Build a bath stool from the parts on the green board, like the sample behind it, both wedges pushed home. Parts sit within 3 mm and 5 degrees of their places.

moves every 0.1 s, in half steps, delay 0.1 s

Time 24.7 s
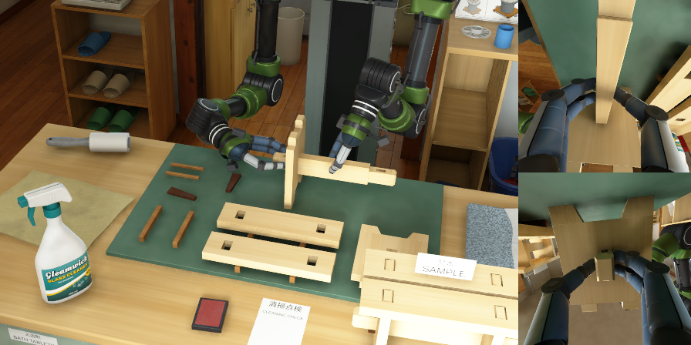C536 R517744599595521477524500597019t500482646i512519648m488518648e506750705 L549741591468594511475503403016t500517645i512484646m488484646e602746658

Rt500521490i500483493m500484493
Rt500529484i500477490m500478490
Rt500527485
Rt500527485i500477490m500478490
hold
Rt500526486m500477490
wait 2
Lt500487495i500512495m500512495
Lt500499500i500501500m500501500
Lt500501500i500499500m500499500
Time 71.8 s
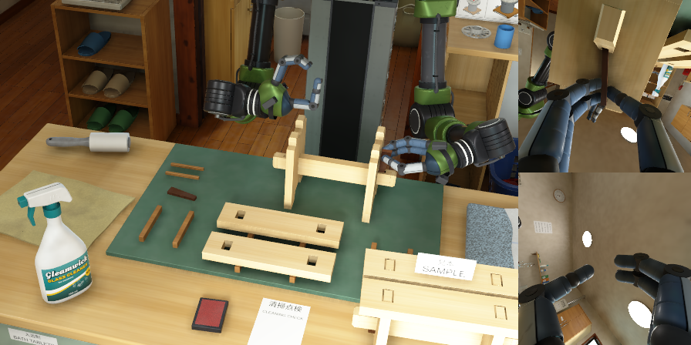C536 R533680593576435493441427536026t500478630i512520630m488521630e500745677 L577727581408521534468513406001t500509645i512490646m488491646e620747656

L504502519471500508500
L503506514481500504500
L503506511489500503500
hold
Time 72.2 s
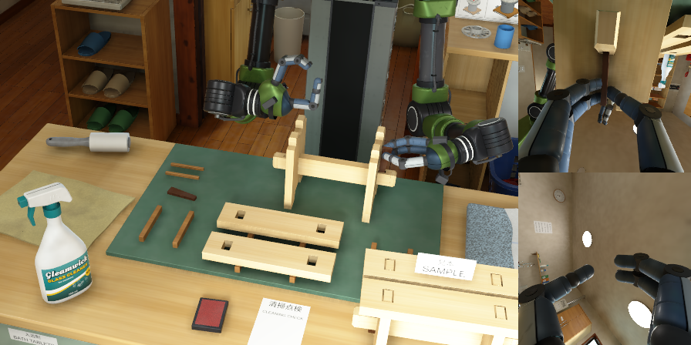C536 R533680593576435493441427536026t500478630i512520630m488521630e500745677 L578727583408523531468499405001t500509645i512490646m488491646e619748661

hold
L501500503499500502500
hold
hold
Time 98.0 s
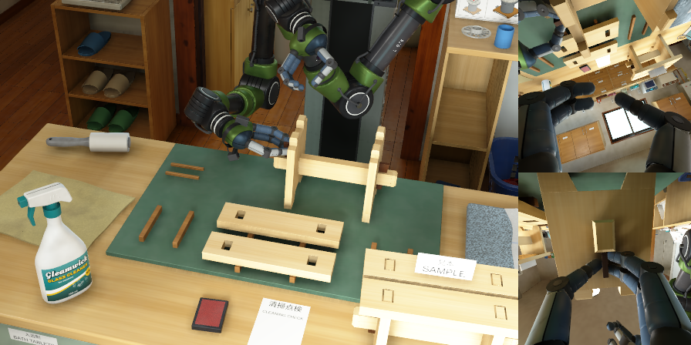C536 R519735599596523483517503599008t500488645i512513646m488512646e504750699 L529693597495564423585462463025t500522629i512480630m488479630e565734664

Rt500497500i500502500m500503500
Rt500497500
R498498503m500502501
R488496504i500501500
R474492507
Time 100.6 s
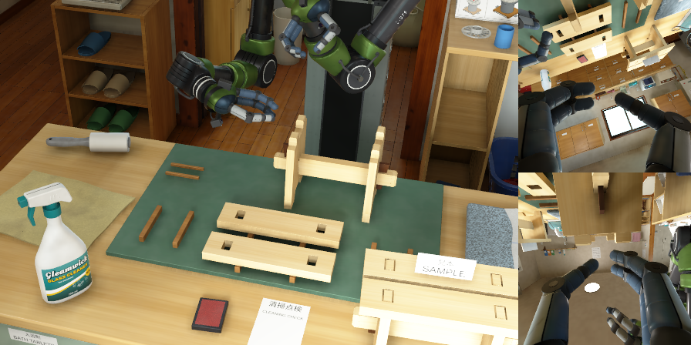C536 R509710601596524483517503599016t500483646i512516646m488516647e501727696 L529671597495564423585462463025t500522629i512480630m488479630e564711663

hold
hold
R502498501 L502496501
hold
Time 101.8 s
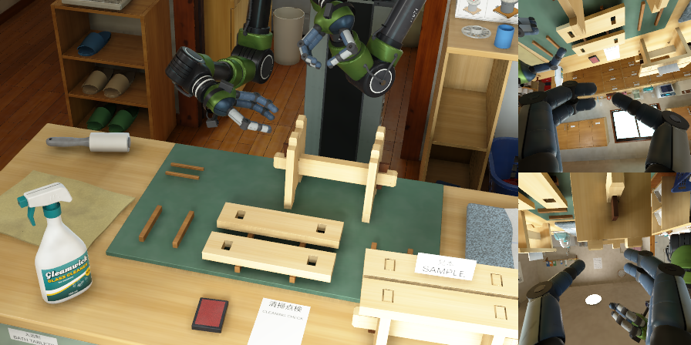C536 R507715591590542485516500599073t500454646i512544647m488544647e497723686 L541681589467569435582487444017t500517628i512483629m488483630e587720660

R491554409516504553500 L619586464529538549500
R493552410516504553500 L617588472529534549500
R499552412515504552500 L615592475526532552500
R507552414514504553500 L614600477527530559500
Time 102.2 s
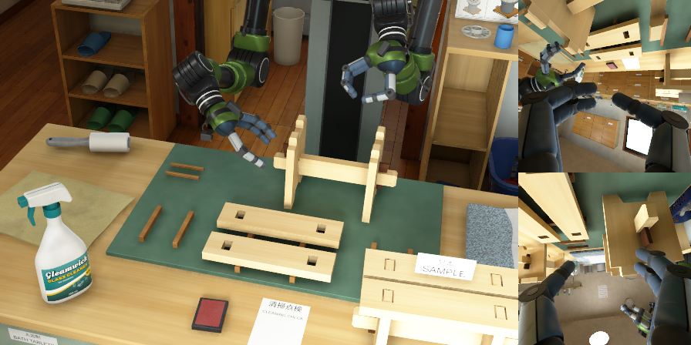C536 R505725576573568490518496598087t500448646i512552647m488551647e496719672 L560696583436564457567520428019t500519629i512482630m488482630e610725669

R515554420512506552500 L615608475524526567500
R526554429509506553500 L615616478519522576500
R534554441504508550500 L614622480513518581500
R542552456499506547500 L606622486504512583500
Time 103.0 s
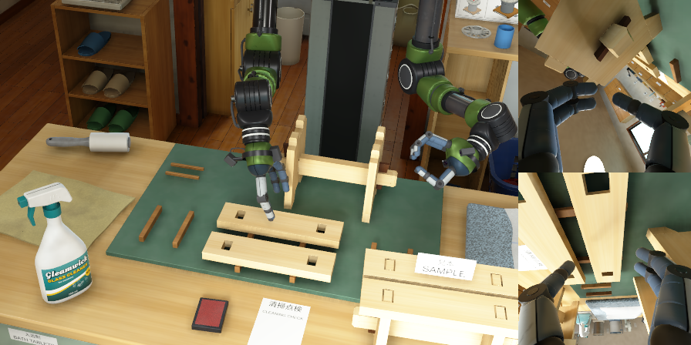C536 R514744557528596490525503597087t500447646i512552647m488551647e507715663 L594733577402496482512562422019t500519629i512482630m488482630e615726681

R511510502 L511526502496500514500
hold
L499500502
L498498503500500500500
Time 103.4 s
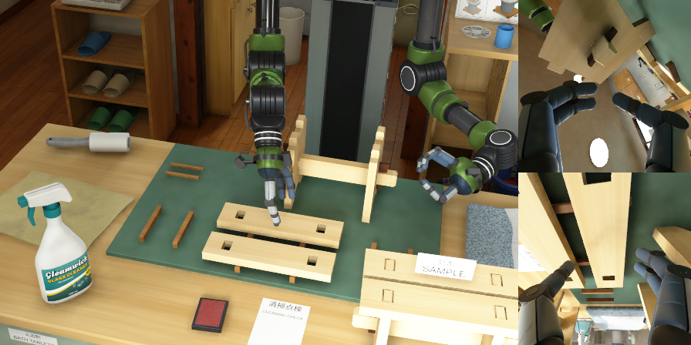C536 R516746556524596488525506597087t500447646i512552647m488551647e508715664 L596738577403486482506561421019t500519629i512482630m488482630e616726680

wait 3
R496498502
L496498502
R496500502
hold
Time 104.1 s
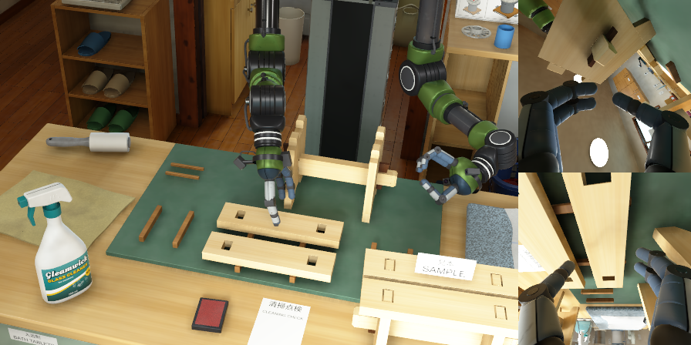C536 R516746557524596488525506597087t500447646i512552647m488551647e508715664 L596738577403486482506561421019t500519629i512482630m488482630e615726680

L498498503
R499498502
hold
Ri500499500m500499500
R499504502t500503500i500498500m500498500
R498512503t500499500i500500499m500500499
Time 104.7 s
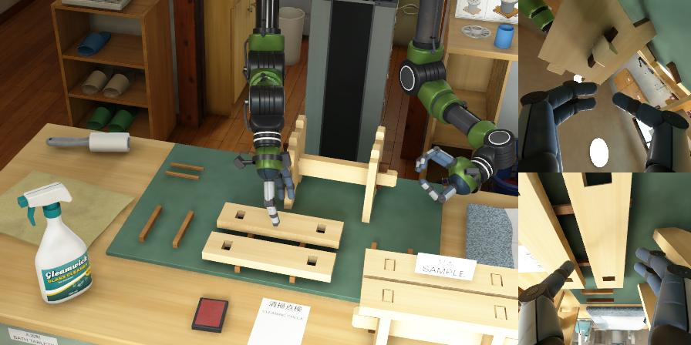C536 R516746556524596488525506597086t500448646i512551647m488551647e508715664 L596738577403486482506561421019t500519629i512482630m488482630e615726681

R498526503t500504500i500497500m500497500
R498538503t500515499i500488500m500489500
R499546502t500499499i500499500m500499500
R499546502t500498500i500501500m500501500
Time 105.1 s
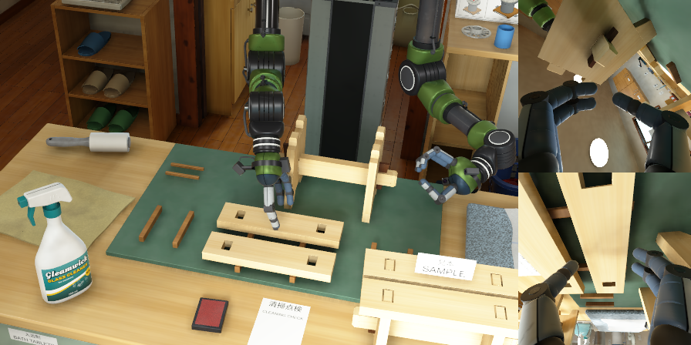C536 R515752557524596488525506597071t500456646i512545647m488544647e507716665 L596738577403486482506561421019t500519629i512482630m488482630e615726681

R499536502t500493500m500505500
R499526502t500498500
hold
hold
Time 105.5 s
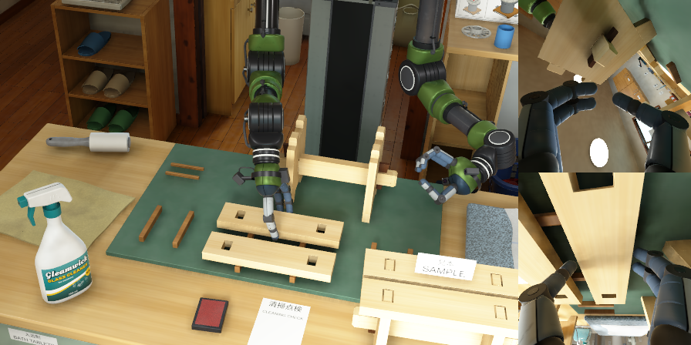C536 R515757556524596488525506597081t500450646i512548647m488549647e507717666 L596738577403486482506561421019t500519629i512482630m488482630e615726681

R501500503
Rt500501500i500499500m500499500
Rt500505500i500495500m500496500
hold
Rt500505500i500495500m500496500
Rt500505500i500495500m500495500
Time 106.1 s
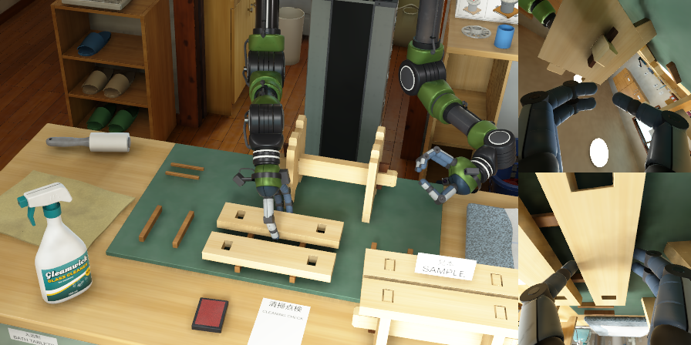C536 R515757557524596488525506597074t500454646i512545647m488546647e508717666 L596738577403486482506561421019t500519629i512482630m488482630e615726681

Rt500505500i500495500m500495500
Rt500499500i500500499m500495500
Rt500502500i500498500m500499500
Rt500515498i500489499m500490499
Rt500527495i500480498m500482498
Rt500532492i500476496m500476496
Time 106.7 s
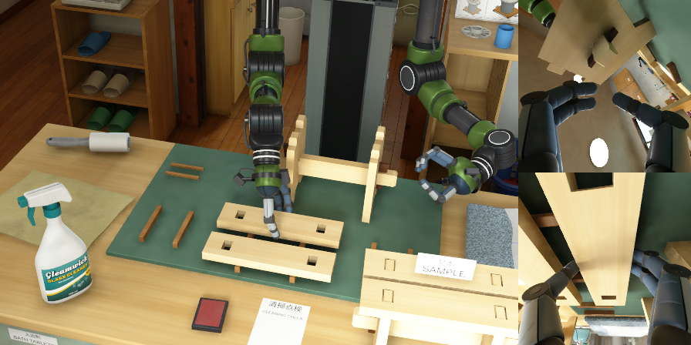C536 R515757556524596488525506597067t500458645i512542646m488542647e508717666 L596738577403486482506561421019t500519629i512482630m488482630e615726681

Rt500530493
Rt500531492i500473495m500474495
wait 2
R499494502
R500488500
R506474499
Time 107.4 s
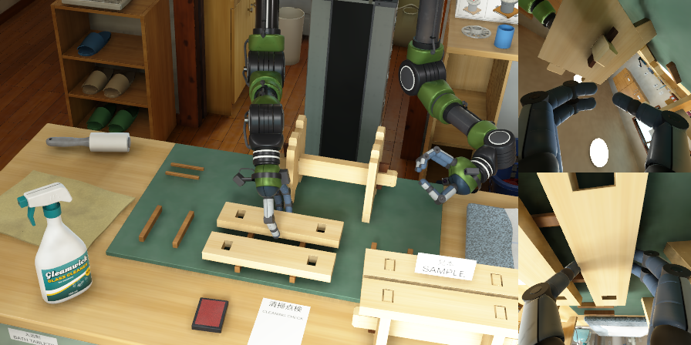C536 R515757556524596488525506597066t500459645i512542646m488542647e508717666 L596738577403486482506561421019t500519629i512482630m488482630e615726681

R514456497
R525430494502500501500
R535408494503500499500
R545390493
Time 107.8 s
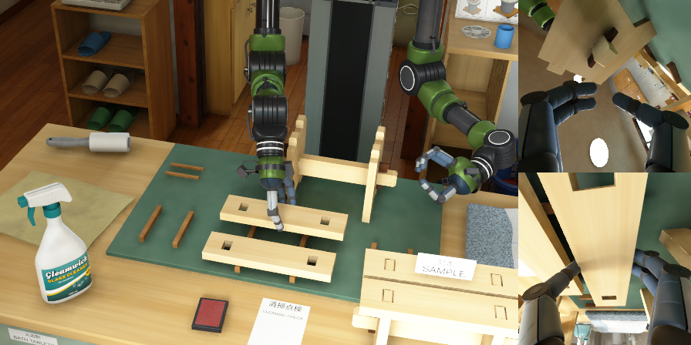C536 R519747555524597488525505597066t500459645i512542646m488542647e509715663 L595738577403486482506561421019t500519629i512482630m488482630e615726681

R550380496504502498500
R553378502
R552378511
R552388523
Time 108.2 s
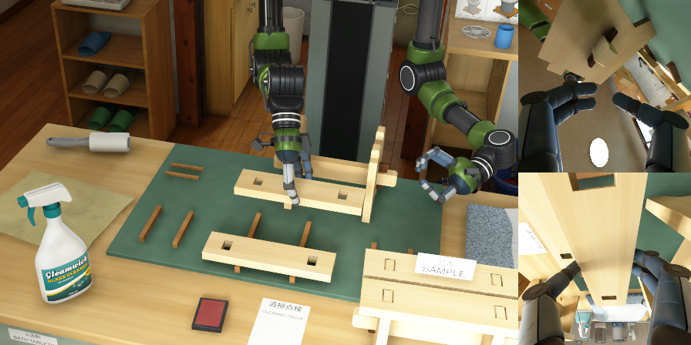C536 R528727555524596490526504596066t500459645i512542646m488542647e512711656 L596738577403486482506561421019t500519629i512482630m488482630e615726681

R549398535
R549414550500500500500
R549430564
R550452579499500502500
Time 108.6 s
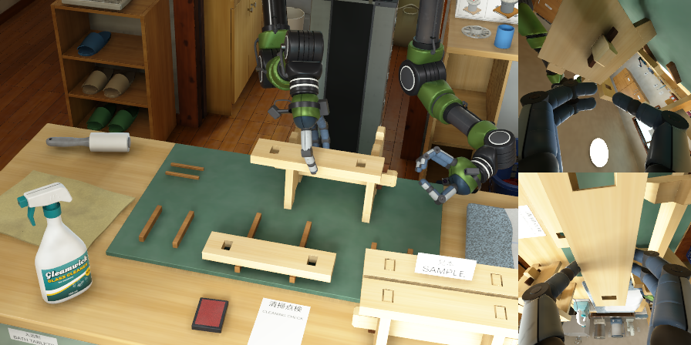C536 R536712562524596489527504596066t500459645i512542646m488542647e516709655 L596738577403486482506561421019t500519629i512482630m488482630e615726681

R547474586
R540494587
R533504580500498500500
R524510563
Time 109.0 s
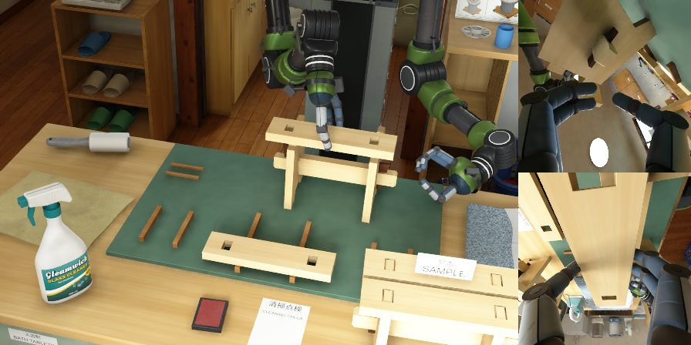C536 R544709576523597488527505596066t500459645i512542646m488542647e520714662 L596738577403486482506561421019t500519629i512482630m488482630e615726681

R515510545
R507508526
hold
hold
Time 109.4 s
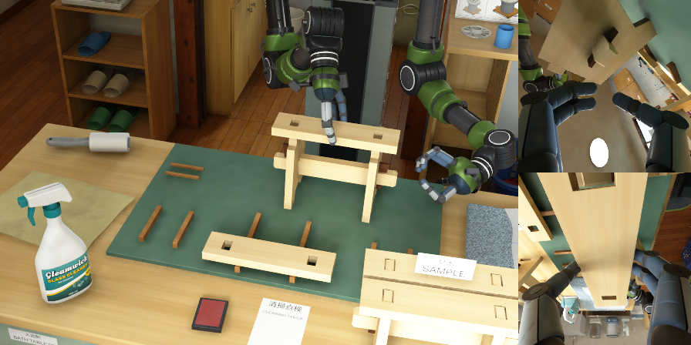C536 R546711582523597489526505596066t500459645i512542646m488542647e520716667 L596738577403486482506561421019t500519629i512482630m488482630e615726681

hold
R498502503
R499504502
R499510502
R499512502
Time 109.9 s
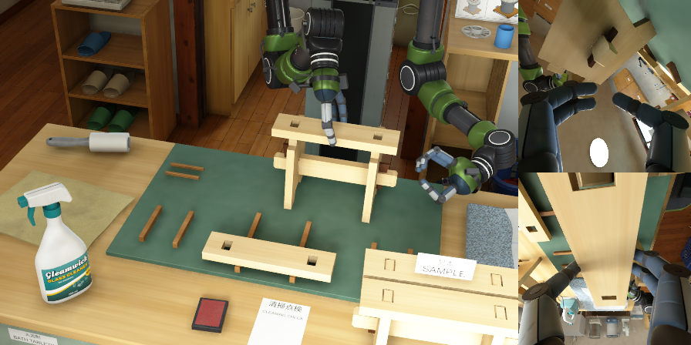C536 R546712582524597489526505596066t500459645i512542646m488542647e520716667 L596738577403486482506561421019t500519629i512482630m488482630e615726681

R498514503
R498512503
R499510502
R499508502
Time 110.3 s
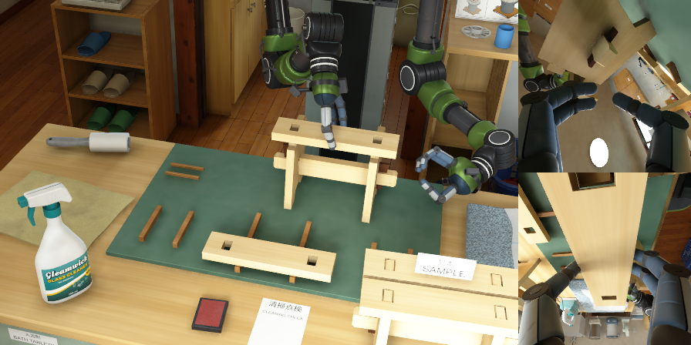C536 R546715582524597489526505596066t500459645i512542646m488542647e519717669 L596738577403486482506561421019t500519629i512482630m488482630e615726681

hold
hold
R498498503
hold
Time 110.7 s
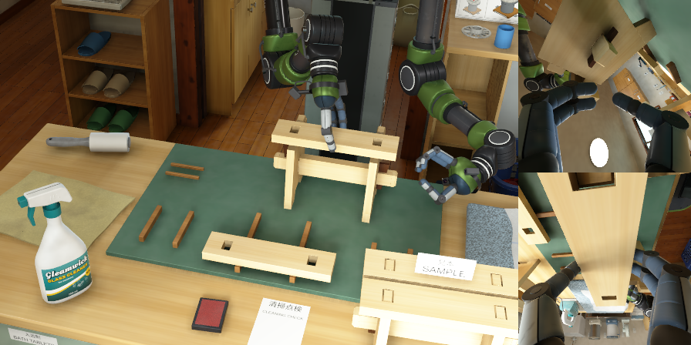C536 R546715582524597489526505596066t500459645i512542646m488542647e519717669 L596738577403486482506561421019t500519629i512482630m488482630e615726681

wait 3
R499500502
R499504502
R499510502
R498512503
R498512503
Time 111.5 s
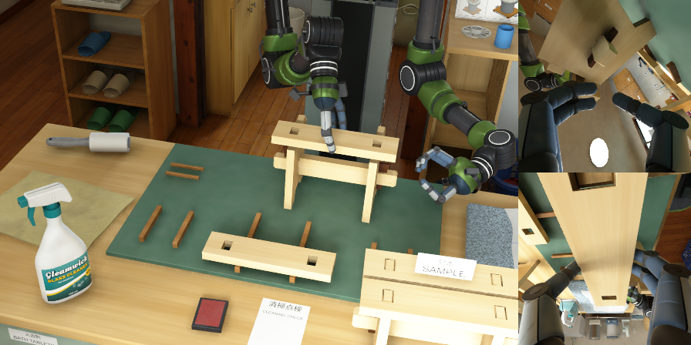C536 R546717581523597489526505596066t500459645i512542646m488542647e519718670 L596738577403486482506561421019t500519629i512482630m488482630e615726681

R498512503t500526494i500477496m500478496
R499508502t500511499i500490499m500490499
Rt500499500i500501500m500501500
Rt500498500i500502500m500502500
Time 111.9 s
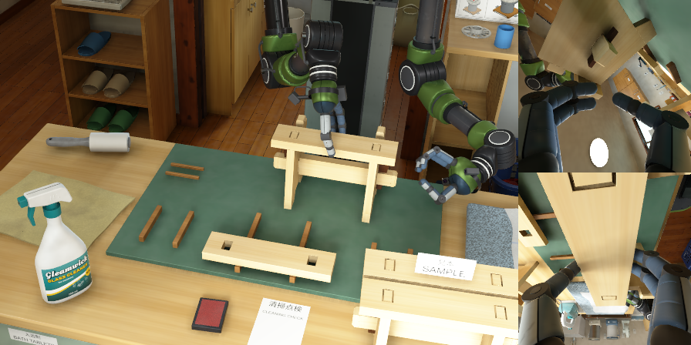C536 R546719582524597489526505596068t500458645i512543646m488543647e518718671 L596738577403486482506561421019t500519629i512482630m488482630e615726681

Rt500497500i500503500m500503500
Rt500497500i500504500m500504500
Rt500491500i500507500m500507500
Rt500493500i500504500m500504500
hold
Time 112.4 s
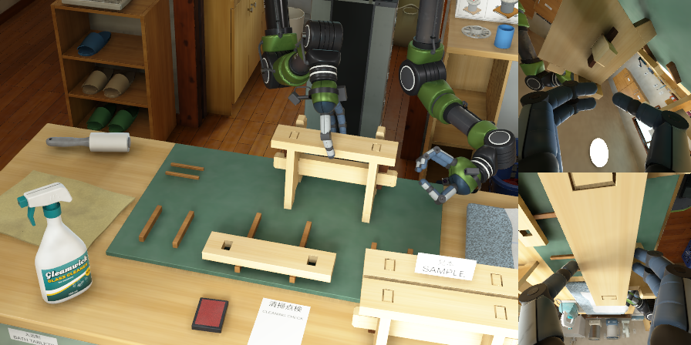C536 R546719581524597489526505596083t500450645i512550646m488550647e519718671 L596738577403486482506561421019t500519629i512482630m488482630e615726681

hold
hold
Rt500500501
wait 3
R498492503
R497484501503498499500
R493466493
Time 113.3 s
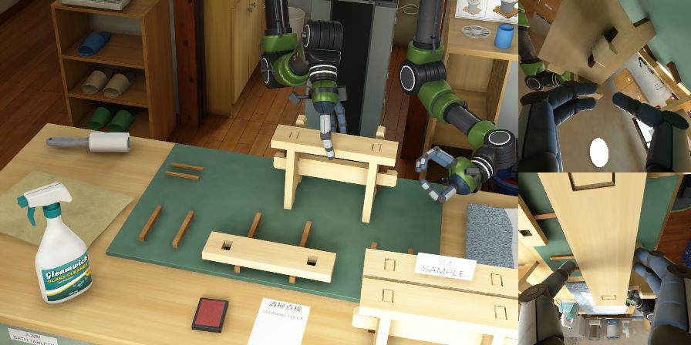C536 R546718582524597489526504597084t500449646i512550646m488550647e519718670 L596738577403486482506561421019t500519629i512482630m488482630e615726681

R485454479507496500500t500498500i500502500m500502500
R469448455510496499500
R454450431513494501500i500502500m500502500
R438470407512494503500
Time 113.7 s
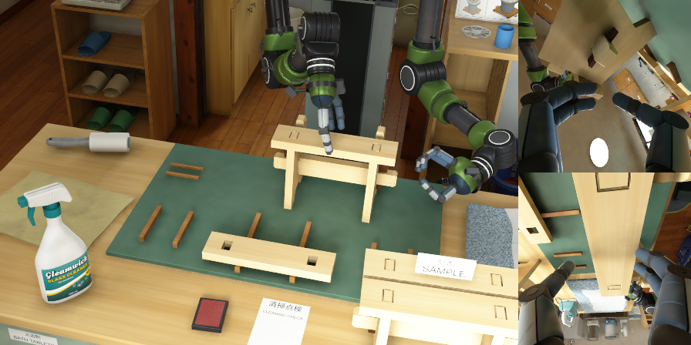C536 R542710575524597495523499597087t500447646i512551647m488551647e519712659 L596738577403486482506561421019t500519629i512482630m488482630e615726681

R428496393511496505500
R423530390506500506500
R423558393500502507500
R428584400493504507500
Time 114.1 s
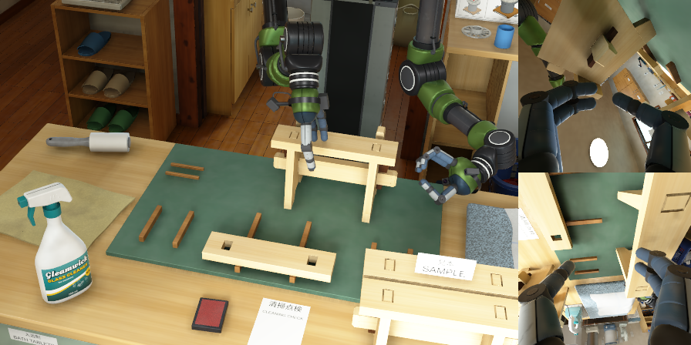C536 R530713556521598501522494597087t500447646i512552646m488552647e514703646 L596738577403486482506561421019t500519629i512482630m488482630e615726681

R431600407489504510500
R434612414487504509500
R435614419487504509500
R436608429488504504500
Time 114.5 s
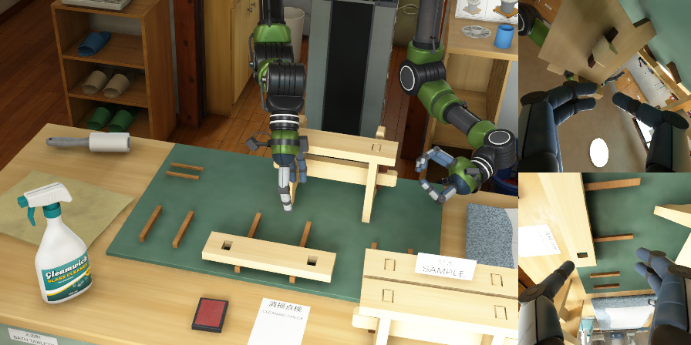C536 R518731540516599496524500597087t500447646i512552646m488552647e510700643 L596738577403486482506561421019t500519629i512482630m488482630e615726681

R441594439489502503500
R453570454490502501500
R467548470
R483526485493500500500
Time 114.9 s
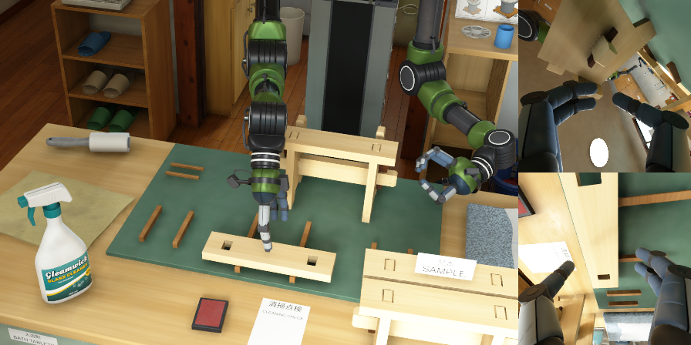C536 R510744531515598492525504597087t500447646i512552646m488552647e507696639 L595738577403486482506561421019t500519629i512482630m488482630e615726681

hold
R497504501497500501500
hold
hold
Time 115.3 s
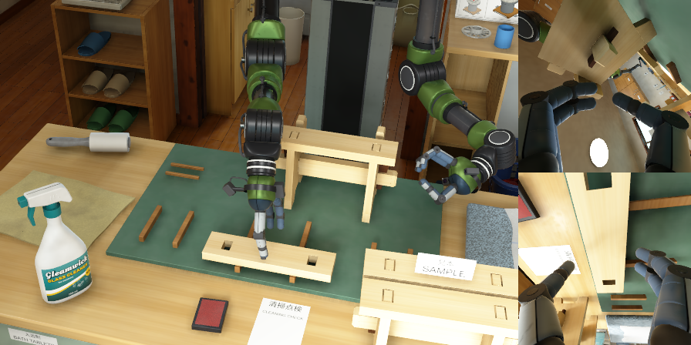C536 R509746530515598490525506597087t500447646i512552646m488552647e507696639 L596738578403486482506561421019t500519629i512482630m488482630e615726681

R501498503
hold
Rt500503500i500497500m500497500
R500506504t500505500i500495500m500496500
R498516503t500502500i500498500m500498500
R498530503t500506500i500494500m500495500
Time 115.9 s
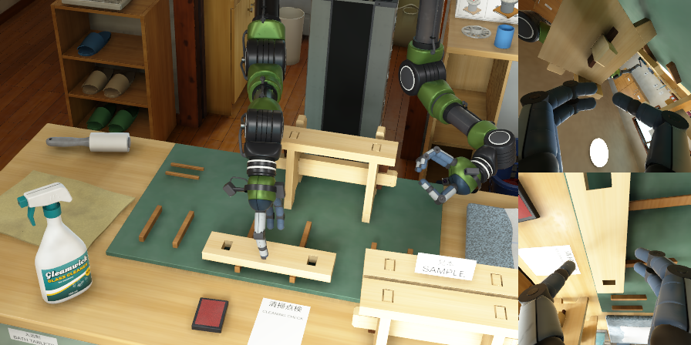C536 R509746530515598490525506597082t500450646i512549646m488549647e507697639 L596738577403486482506561421019t500519629i512482630m488482630e615726681

R499538502t500499500i500501500m500500499
R501542503i500501500m500501500
R501540503m500502500
R501532503
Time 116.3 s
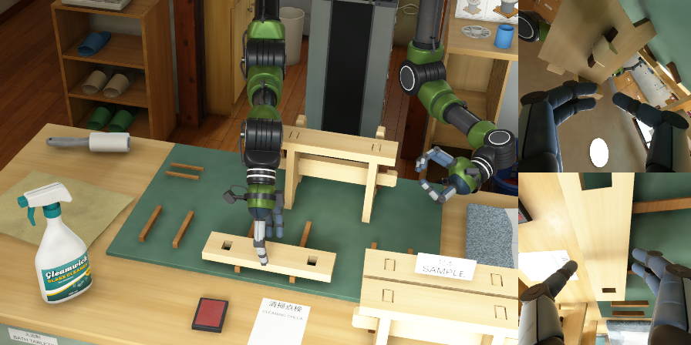C536 R509753530515598490525506597081t500450646i512548647m488548646e507696639 L596738577403486482506561421019t500519629i512482630m488482630e615726681

R498522503
hold
hold
hold
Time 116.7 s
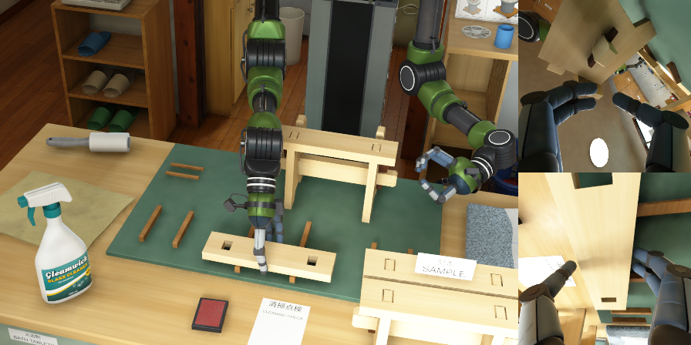C536 R509757530515598490525506597082t500450646i512549646m488549647e507696639 L596738577403486482506561421019t500519629i512482630m488482630e615726681

Rt500503500i500496500m500496500
Rt500504500i500495500m500495500
Ri500495500m500495500
Rt500504500i500495500m500495500
Rt500504500i500495500m500495500
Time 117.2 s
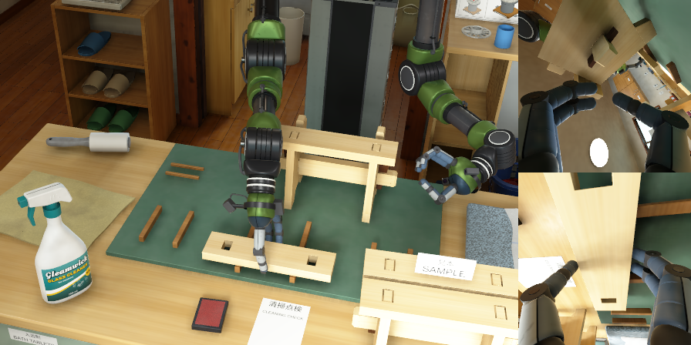C536 R509757530515598490525506597073t500454646i512544646m488544647e507696639 L596738577403486482506561421019t500519629i512482630m488482630e615726681

Rt500504500i500495500m500495500
Rt500500499i500499500m500499500
Rt500511499i500492500m500492500
Rt500523496i500483498m500483498
Rt500531493i500476496m500476496
hold
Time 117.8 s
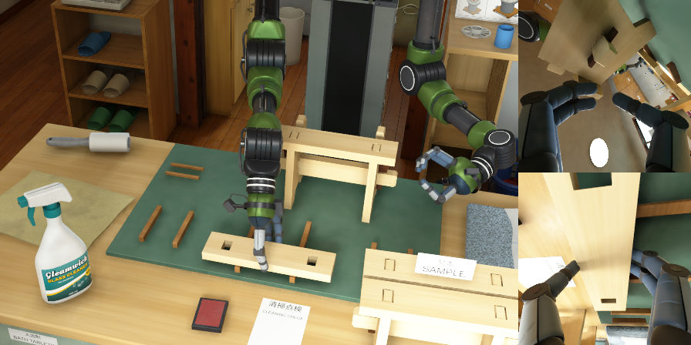C536 R509757530515598490525506597066t500458645i512541647m488541647e507696639 L596738577403486482506561421019t500519629i512482630m488482630e615726681

Rt500531493i500474495m500474495
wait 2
R501494503
R502488504
R507472511501500498500
R512454522
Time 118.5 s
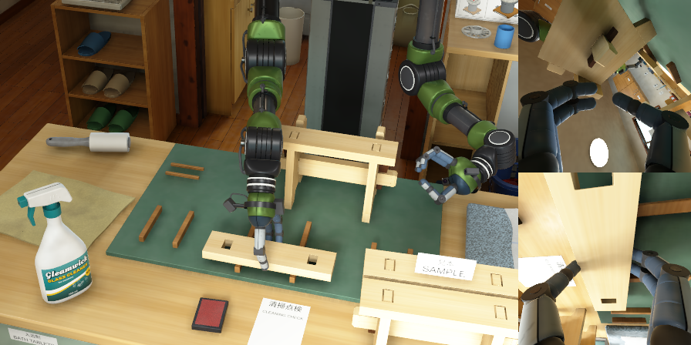C536 R509756530515598490525506597066t500458645i512541647m488541647e507697640 L596738577403486482506561421019t500519629i512482630m488482630e615726681

R523430535503500499500
R533410549504500500500
R542390562506502501500
R548378570
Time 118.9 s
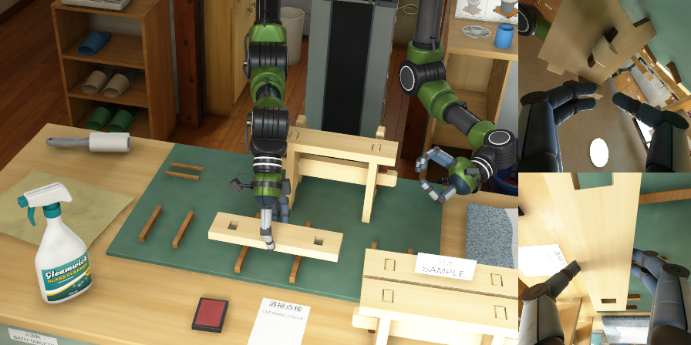C536 R514742537515599492525504597066t500458645i512541647m488541647e509702644 L596738577403486482506561421019t500519629i512482630m488482630e615726681

R554372576503502502500
R556376580501502503500
R560380585
R563390592498502503500
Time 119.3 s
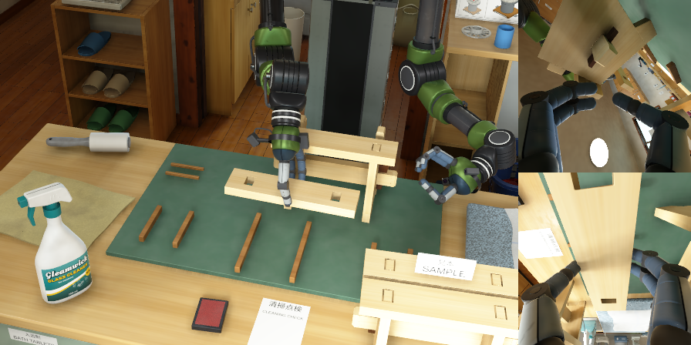C536 R523722550514599492527504596066t500458645i512541647m488541647e513706649 L596738577403486482506561421019t500519629i512482630m488482630e615726681

R567400601496502502500
R571416608496502502500
R574438620496502500500
R575460625
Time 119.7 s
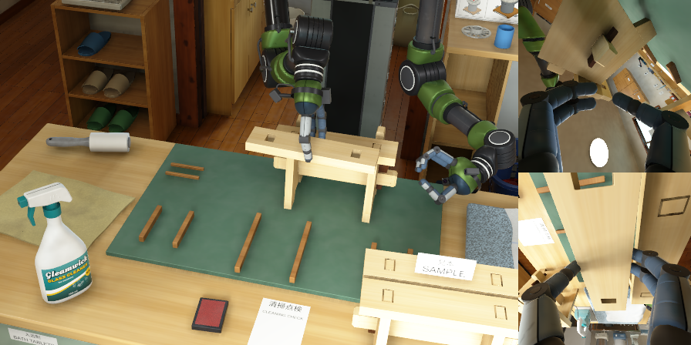C536 R535707567512599488528508596066t500458645i512541647m488541647e519709655 L596738577403486482506561421019t500519629i512482630m488482630e615726681

R572486633499498497500
R568504632502496497500
R557520623
R545528609504496498500
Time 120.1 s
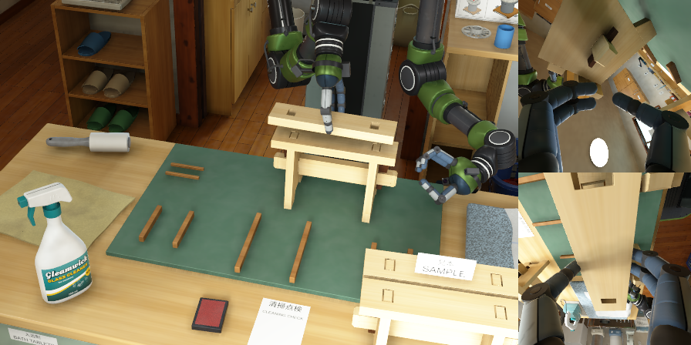C536 R546706589514598488527508596066t500458645i512541647m488541647e523716668 L596738577403486482506561421019t500519629i512482630m488482630e615726681

R532528584504496498500
R521522560
R510512532504498498500
R504504517
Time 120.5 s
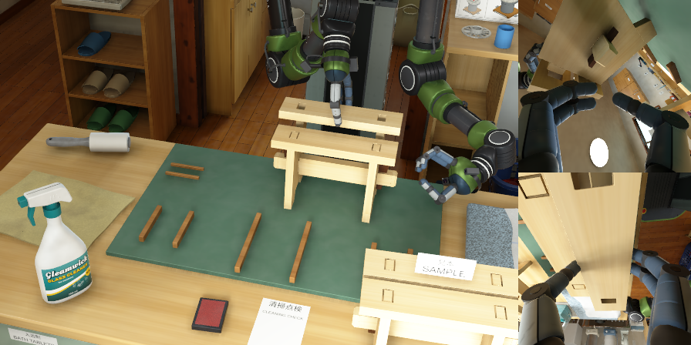C536 R551710601515598489526506596066t500458645i512541647m488541647e522720677 L596738577403486482506561421019t500519629i512482630m488482630e615726681

hold
hold
hold
R499500502
R497506501502500501500
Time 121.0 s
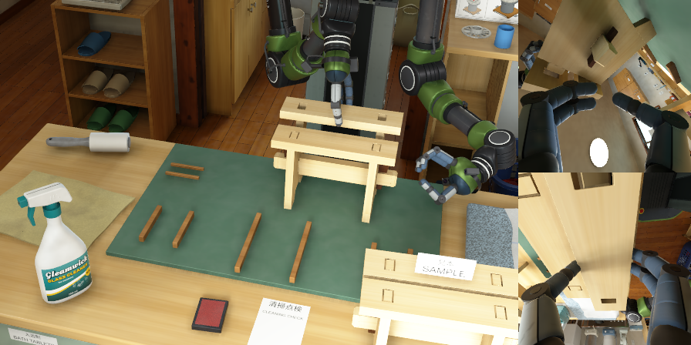C536 R551711601515598490525505597066t500458645i512541647m488541647e522720677 L596738577403486482506561421019t500519629i512482630m488482630e615726681

R497512501503500499500
R497514501
R499514502
R498512503
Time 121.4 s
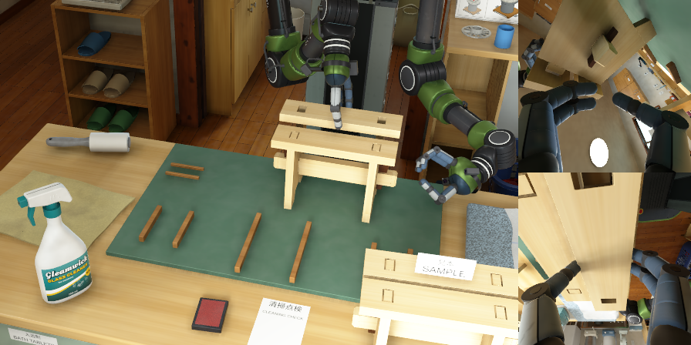C536 R551713601515598492525504597066t500458645i512541647m488541647e522720678 L596738577403486482506561421019t500519629i512482630m488482630e615726681

R498510503
R498506503
R499504502
hold
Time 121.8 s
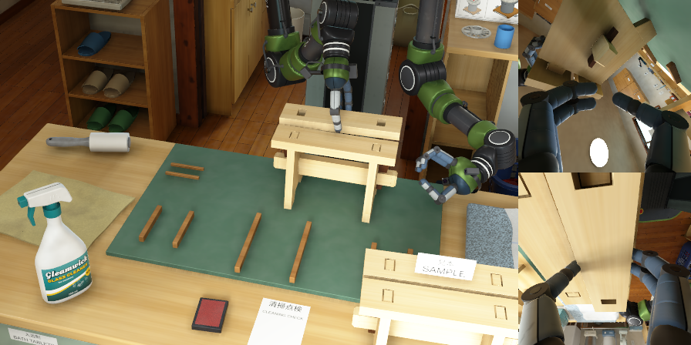C536 R551715601516598492525504597066t500458645i512541647m488541647e521721679 L596738577403486482506561421019t500519629i512482630m488482630e615726681

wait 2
R498500503t500515498i500486498m500486498
Rt500501500i500500501m500500501
Rt500499500i500501500m500501500
Rt500498500i500503500m500503500
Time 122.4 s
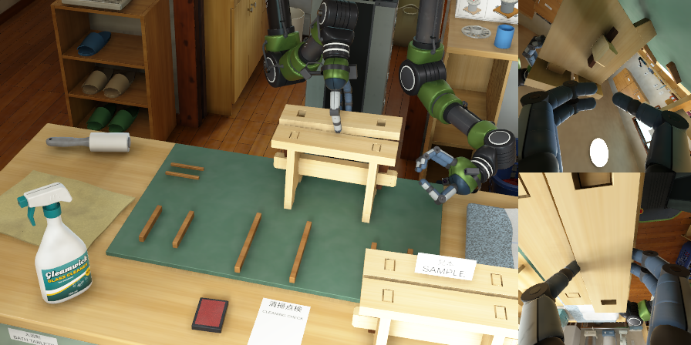C536 R551715601516598492525504597068t500457645i512543647m488542647e521721679 L596738577403486482506561421019t500519629i512482630m488482630e615726681

Rt500497500i500503500m500503500
Rt500492500i500507500m500507500
Rt500492501m500506500
Rt500495501
